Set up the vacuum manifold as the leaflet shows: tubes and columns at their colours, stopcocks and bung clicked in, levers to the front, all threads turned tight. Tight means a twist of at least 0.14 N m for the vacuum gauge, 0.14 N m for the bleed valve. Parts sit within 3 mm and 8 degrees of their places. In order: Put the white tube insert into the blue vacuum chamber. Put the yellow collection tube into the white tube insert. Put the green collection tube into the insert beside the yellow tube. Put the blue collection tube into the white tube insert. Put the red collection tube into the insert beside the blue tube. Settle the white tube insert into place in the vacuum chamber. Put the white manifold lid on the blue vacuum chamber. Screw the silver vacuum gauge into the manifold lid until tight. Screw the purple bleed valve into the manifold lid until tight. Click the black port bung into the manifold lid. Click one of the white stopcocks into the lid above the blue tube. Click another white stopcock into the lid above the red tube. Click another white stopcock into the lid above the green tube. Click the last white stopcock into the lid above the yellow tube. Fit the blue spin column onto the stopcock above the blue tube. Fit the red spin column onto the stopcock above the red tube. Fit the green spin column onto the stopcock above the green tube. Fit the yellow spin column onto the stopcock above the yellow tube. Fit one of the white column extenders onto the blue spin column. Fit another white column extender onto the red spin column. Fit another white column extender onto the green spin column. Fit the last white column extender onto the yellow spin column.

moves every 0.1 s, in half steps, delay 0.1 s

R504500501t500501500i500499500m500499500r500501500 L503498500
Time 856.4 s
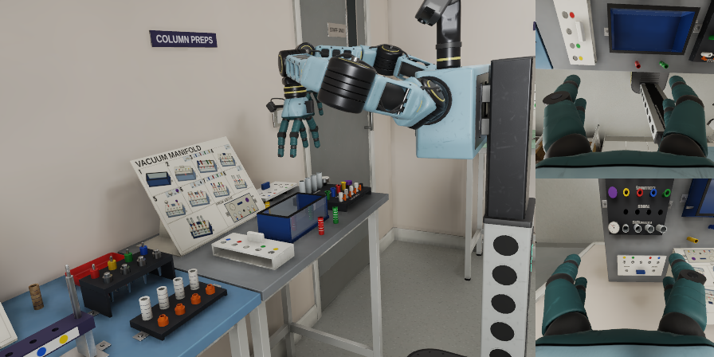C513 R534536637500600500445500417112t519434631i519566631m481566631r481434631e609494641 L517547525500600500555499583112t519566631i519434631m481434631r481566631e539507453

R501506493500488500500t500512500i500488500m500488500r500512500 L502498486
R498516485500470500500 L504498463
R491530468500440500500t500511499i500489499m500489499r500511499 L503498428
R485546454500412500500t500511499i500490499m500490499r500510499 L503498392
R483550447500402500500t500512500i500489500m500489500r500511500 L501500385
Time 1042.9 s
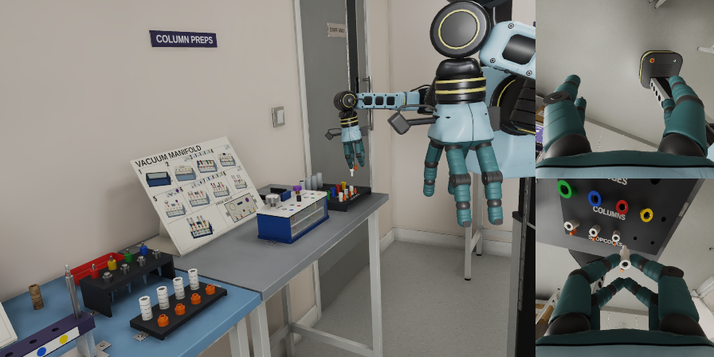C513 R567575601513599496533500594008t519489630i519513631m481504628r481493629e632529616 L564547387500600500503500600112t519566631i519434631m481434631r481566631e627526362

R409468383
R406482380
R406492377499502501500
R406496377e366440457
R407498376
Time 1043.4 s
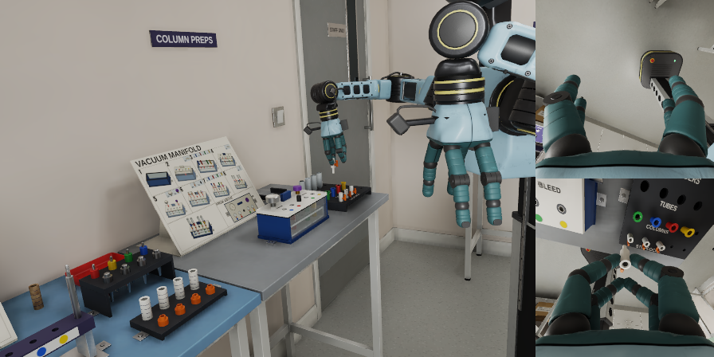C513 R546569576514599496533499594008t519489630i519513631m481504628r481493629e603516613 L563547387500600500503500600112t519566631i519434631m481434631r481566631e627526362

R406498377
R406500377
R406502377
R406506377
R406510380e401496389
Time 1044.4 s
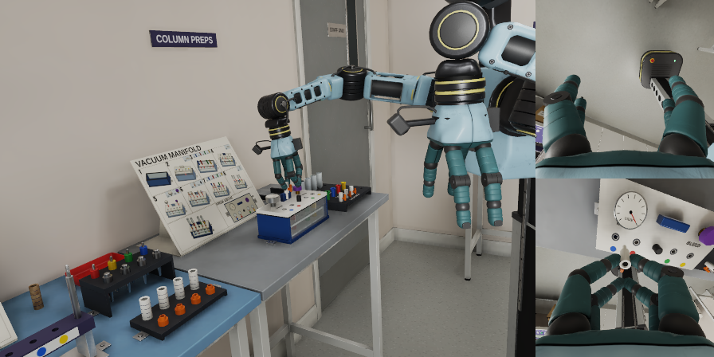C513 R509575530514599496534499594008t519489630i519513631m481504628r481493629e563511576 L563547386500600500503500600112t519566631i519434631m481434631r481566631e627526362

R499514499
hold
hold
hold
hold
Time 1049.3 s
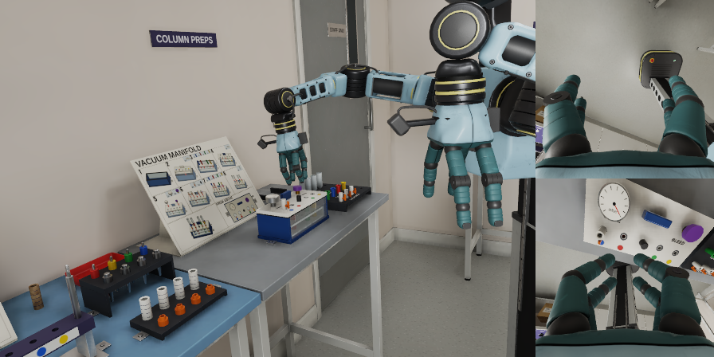C513 R518569542514599498526499597023t519480631i519520631m481520631r481480631e574508593 L563547386500600501503499600112t519566631i519434631m481434631r481566631e627526362

R601490624500478497500
R601496624500480497500
R601500624500482497500
R601502624501482499500
R601506624501480499500
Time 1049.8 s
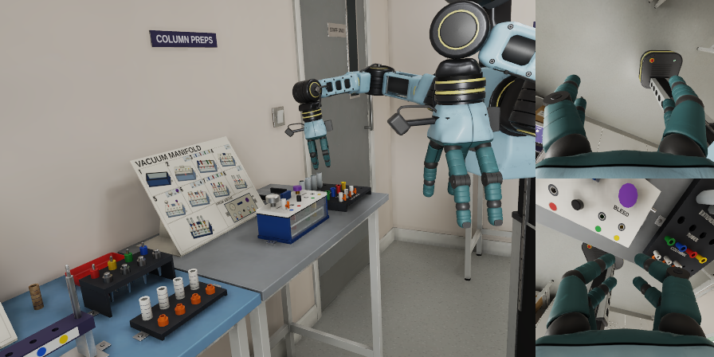C513 R540567568513599499510500599024t519480631i519520631m481520631r481480631e600513612 L563547387500600501503499600112t519566631i519434631m481434631r481566631e627526362

R600512622500478497500
R597528620500476497500
R594548614500474497500
R583580599503476497500
R569604581503478497500e589550491
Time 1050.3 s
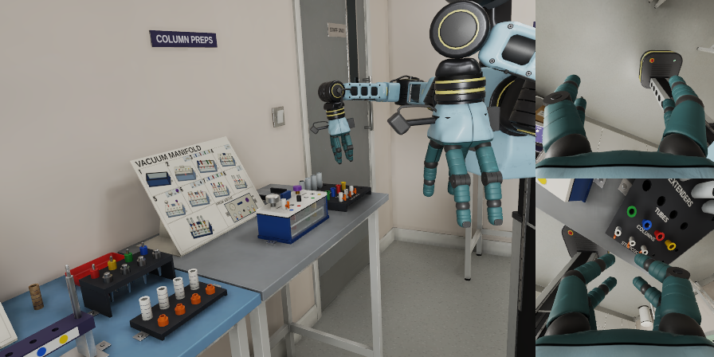C513 R561572594513599500493501600024t519480631i519520631m481520631r481480631e628527617 L563547387500600500503500600112t519566631i519434631m481434631r481566631e627526362

R548618554501482499500
R527616530500486500500
R514596515
R506566505503496500500
R503536503
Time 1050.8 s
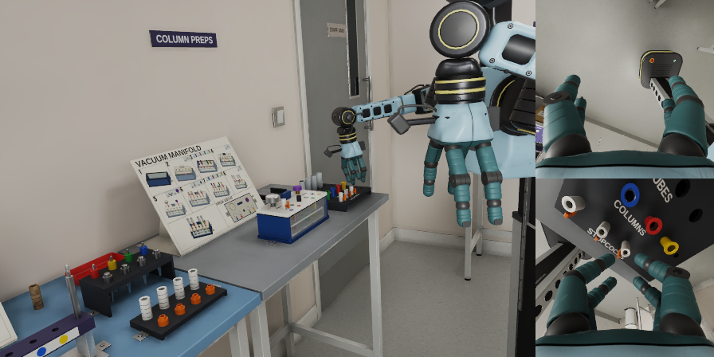C513 R568595603514599502483501599024t519480631i519520631m481520631r481480631e635531616 L563547387500600500503500600112t519566631i519434631m481434631r481566631e627526362

R503514500501498501500
R503504500
hold
hold
hold
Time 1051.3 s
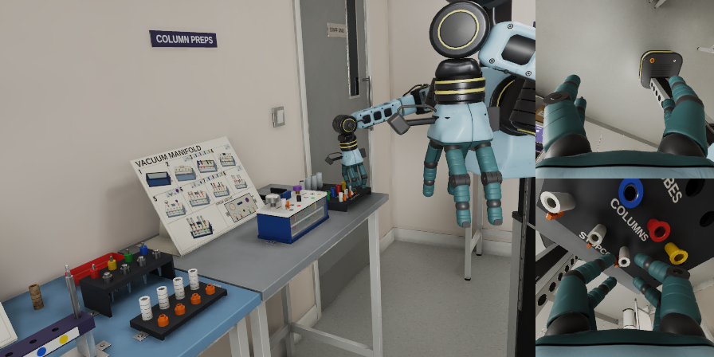C513 R568599603514599503482500598024t519480631i519520631m481520631r481480631e635530616 L563547387500600500503500600112t519566631i519434631m481434631r481566631e627526362

hold
R501500499
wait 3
R501500499t500505500i500494499m500495500r500504500
hold
R501502499t500505500i500494500r500504500
Rt500505500i500495500m500495500r500504500
Rt500505500i500496500m500495500r500504500
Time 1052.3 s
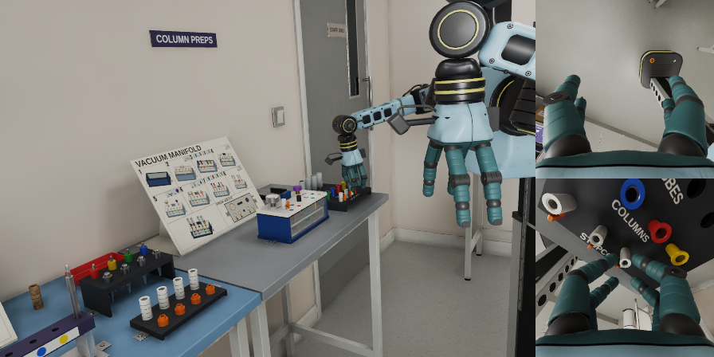C513 R568599603514599503482500598013t519486631i519515631m481515631r481484631e634530616 L563547387500600500503500600112t519566631i519434631m481434631r481566631e627526362

Rt500501500i500499500r500504500
Rm500497500r500504500
Rt500504499i500494498m500496499r500503499
Rt500510496i500486494m500489495r500510495
R503496500t500515493i500479490m500483491r500516491
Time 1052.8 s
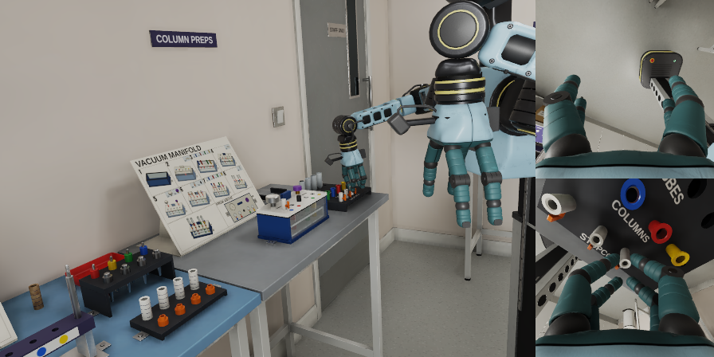C513 R568599603514599503482500598009t519488631i519514631m481507630r481491629e634530616 L563547387500600500503500600112t519566631i519434631m481434631r481566631e627526362

R503476500i500478489m500484491r500515492
R501450499t500514494
R495416493m500487493e503504500
R489390485e487498502
R473380465t500513494e459486506
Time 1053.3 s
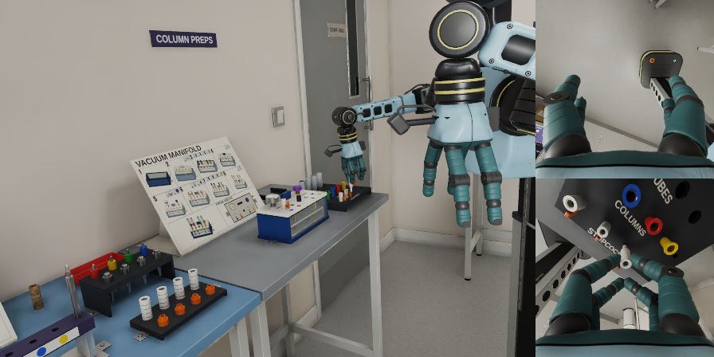C513 R567587602513599503482500598008t519489630i519513631m481505628r481494628e635531616 L563547387500600500503500600112t519566631i519434631m481434631r481566631e627526362

R455384443
R435404420
R420428404
R411454393499502499500
R408472387
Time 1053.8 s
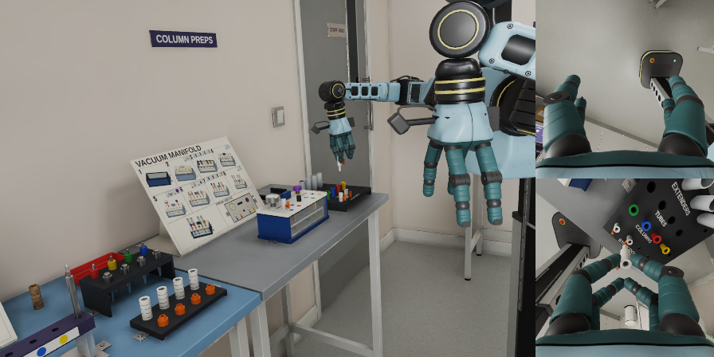C513 R553568586514599503482499598008t519489630i519513631m481505628r481494628e615520616 L563547387500600500503500600112t519566631i519434631m481434631r481566631e627526362

R406486383e372434457
R407494382
R406498383
R406504383
R405510382
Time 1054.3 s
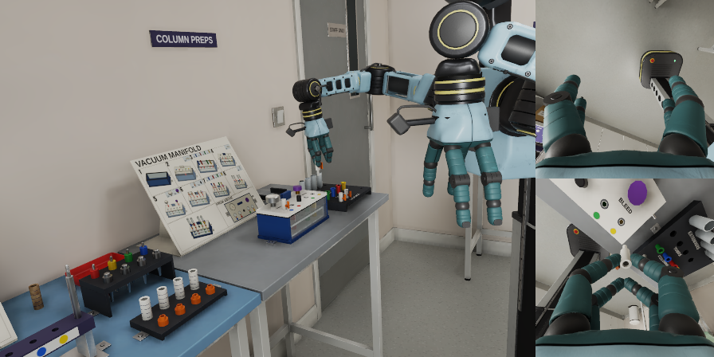C513 R532566561515599503483500598008t519489630i519513631m481505628r481494628e587508604 L563547387500600500503500600112t519566631i519434631m481434631r481566631e627526362

R408520384
R417534395
R432548412
R455552443
R477546471
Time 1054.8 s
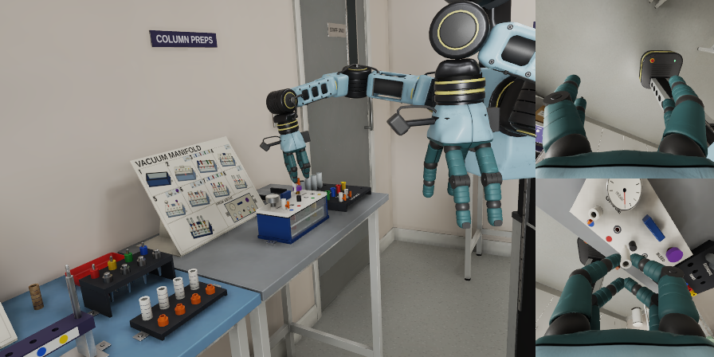C513 R515574540515599503482500598008t519489630i519513631m481505628r481494628e568510585 L563547386500600500503500600112t519566631i519434631m481434631r481566631e627526362

R494530492
hold
hold
hold
R500506497503500503500
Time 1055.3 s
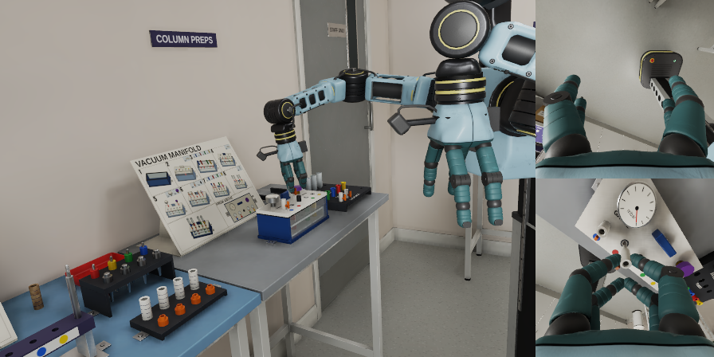C513 R514577539514599502483500598008t519489630i519513631m481505628r481494628e567512584 L563547387500600500503500600112t519566631i519434631m481434631r481566631e627526362

R500516497506500503500
R500524497
R503528500e494504492
R501528501
R503526503
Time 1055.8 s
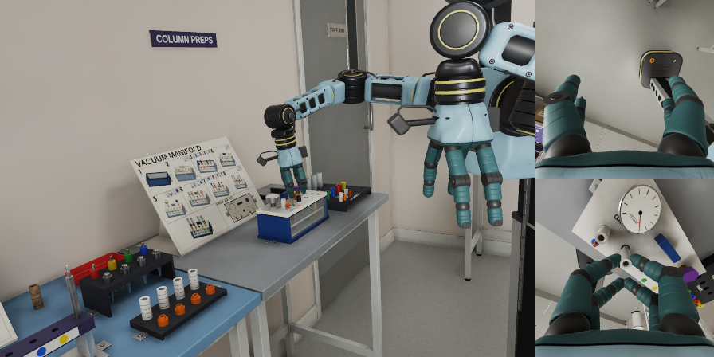C513 R514582539513599505483497598008t519489630i519513631m481505628r481494628e565512582 L563547386500600500503500600112t519566631i519434631m481434631r481566631e627526362

R501518501
hold
hold
R501504501t500515493i500473485m500483490r500517491
R501506501t500523488i500463475m500473481r500527482
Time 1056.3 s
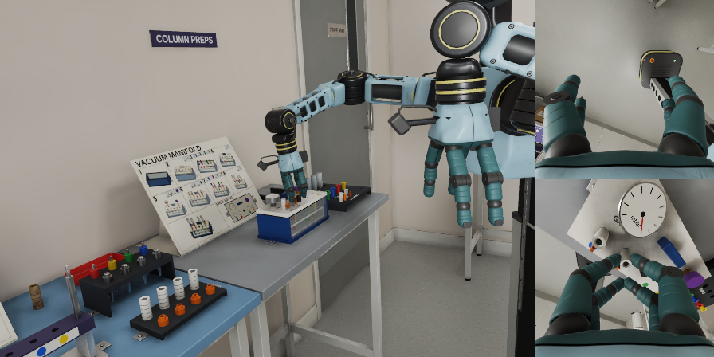C513 R514584539513599505483497598007t519490630i519513631m481505628r481494628e565513582 L563547387500600500503500600112t519566631i519434631m481434631r481566631e627526362

R501510501t500524486i500462473m500472479r500529480
R501516501m500472479r500528480
R501520501t500523487i500463475
R501524501t500524487i500462473m500471478r500528480
R501522501i500461472r500529479
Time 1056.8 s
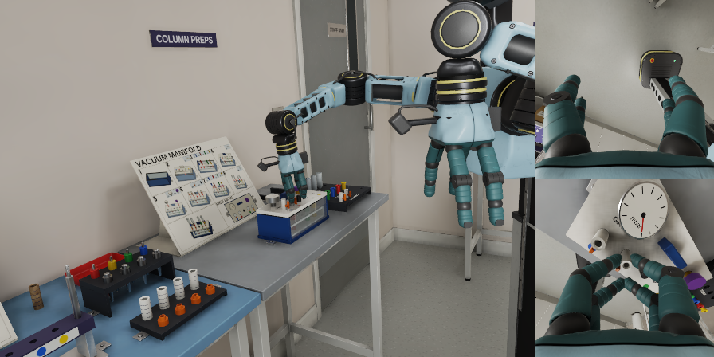C513 R514585539512599505483497598006t519491630i519513630m481504628r481495628e565514582 L564547386500600500503500600112t519566631i519434631m481434631r481566631e627526362

Rt500525485i500461473m500470477
R501512501
R500506503
R500504503
hold
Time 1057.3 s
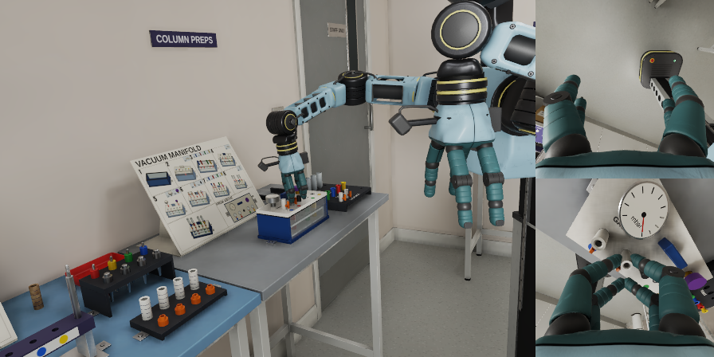C513 R514585538512599505483497598006t519491629i519513630m481504628r481495628e565514582 L564547386500600500503500600112t519566631i519434631m481434631r481566631e627526362

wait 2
Rt500513494i500478489m500484490r500516491
R501504501t500499500i500499500m500499500r500499500
Rt500498500i500502500m500502500r500498500
Rt500496500i500504500m500504500r500496500
Rt500493501i500506500m500509501r500493501
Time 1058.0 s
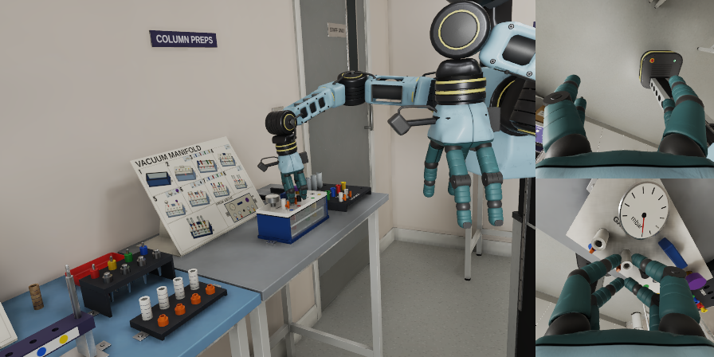C513 R513586538513599505483497598012t519488630i519517631m481507629r481491628e565514582 L563547386500600500503500600112t519566631i519434631m481434631r481566631e627526362

R503496503t500492501i500507500m500511502r500491502
R504478504i500502500m500510502r500492502
R507458507r500494501
R520444523m500504501r500496501
R541444545
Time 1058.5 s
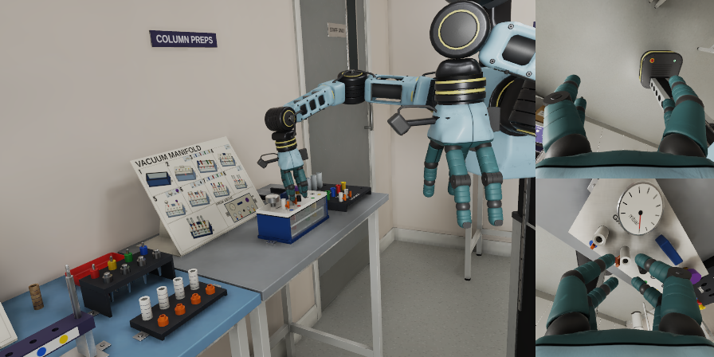C513 R514580540513599505483497598024t519480631i519521631m481518631r481482630e567512584 L563547386500600500503500600112t519566631i519434631m481434631r481566631e627526362

R566452576
R589466602
R600480617
R604490621498500496500e615512596
R604496621
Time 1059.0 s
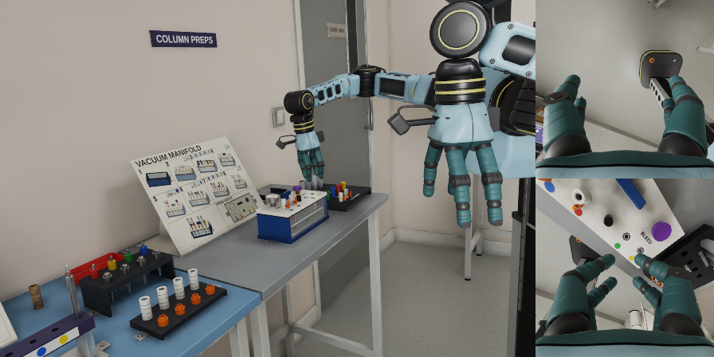C513 R532573560512599504483498598024t519480631i519520631m481519631r481481631e586510604 L563547387500600501503499600112t519566631i519434631m481434631r481566631e627526362

R605502619498500496500
R605514619
R604528618
R596554608500498497500
R586578596
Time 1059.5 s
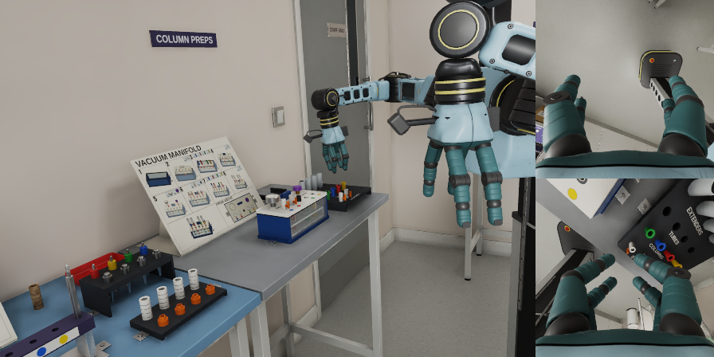C513 R554577585512599503482499598024t519480631i519520631m481519631r481481631e616522616 L563547387500600500503500600112t519566631i519434631m481434631r481566631e627526362

R562598569
R539606543
R519590520501500499500
R509564508
R506534503
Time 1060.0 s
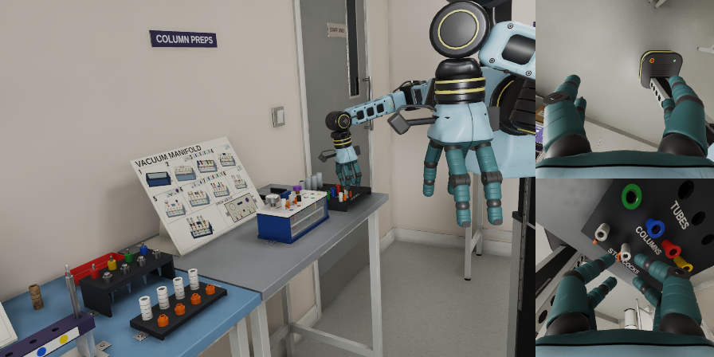C513 R562597594514599503482500598024t519480631i519520631m481519631r481481631e625527617 L563547387500600500503500600112t519566631i519434631m481434631r481566631e627526362

hold
hold
hold
hold
Rt500504500i500496500m500495500r500504500
R503502500
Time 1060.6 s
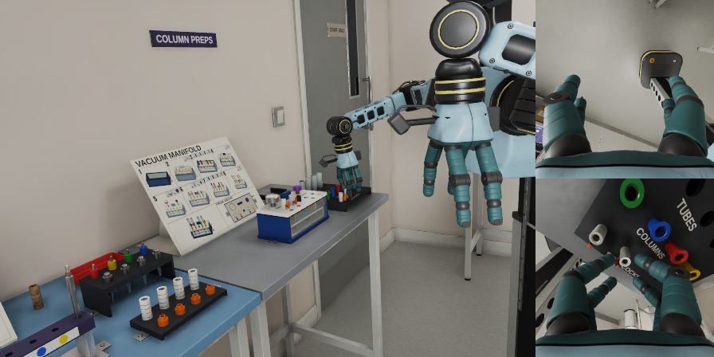C513 R562598594514599503482500598024t519480631i519520631m481519631r481481631e625527617 L563547387500600500503500600112t519566631i519434631m481434631r481566631e627526362

Rt500504500i500496500m500495500r500504500
Rt500504500i500496500m500495500r500504500
Rt500504500i500496500m500495500r500504500
Rt500504500i500496500m500496500r500504500
Rt500504500i500499500m500497500r500504500
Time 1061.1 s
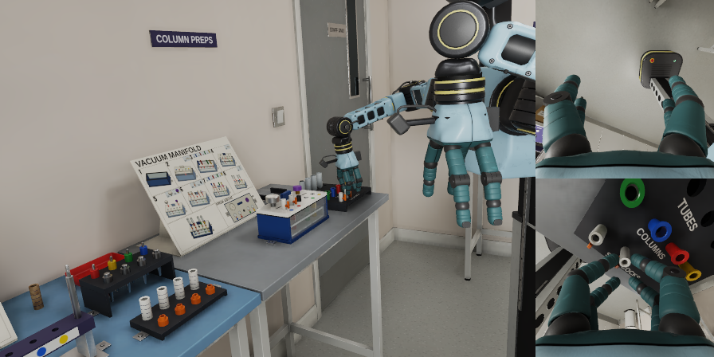C513 R563599594514599503482500598012t519487631i519515631m481512631r481487631e626527617 L563547387500600500503500600112t519566631i519434631m481434631r481566631e627526362

Rt500503499i500493498m500494498r500505498
Rt500508496i500485493m500487493r500512494
R501496501t500512494i500479490m500482490r500517491
R501476501
R501450499t500512495i500480491m500486493r500514493
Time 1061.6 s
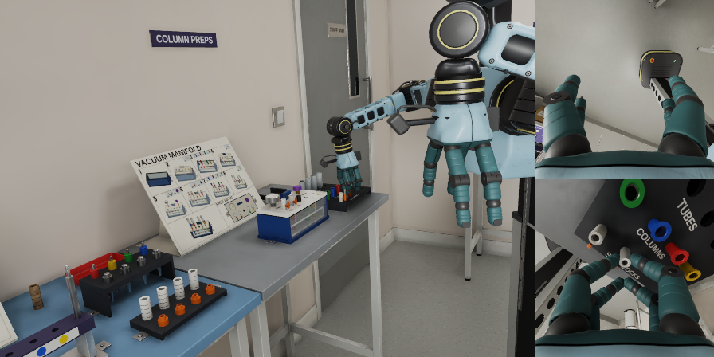C513 R562598595514599503482500598008t519489630i519513630m481505628r481494628e626527617 L563547387500600500503500600112t519566631i519434631m481434631r481566631e627526362

R491420486
R477404471
R450404445
R428418422
R410442403e370446477
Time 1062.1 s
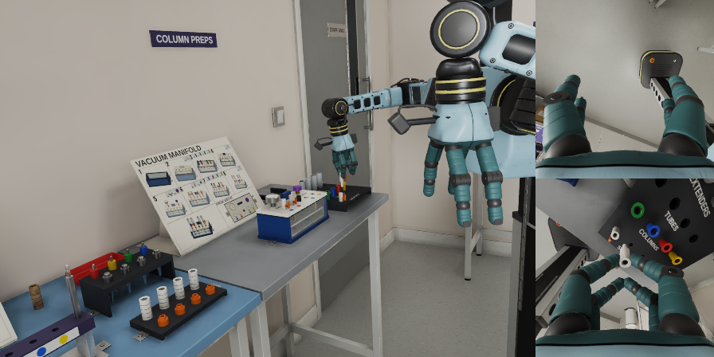C513 R555580587513599503482499598008t519489630i519513630m481504628r481494628e617523617 L564547387500600500503500600112t519566631i519434631m481434631r481566631e627526362

R401460392499502499500e364440463
R398476389e364442448
R401484389499502501500
R408496396
R420508409
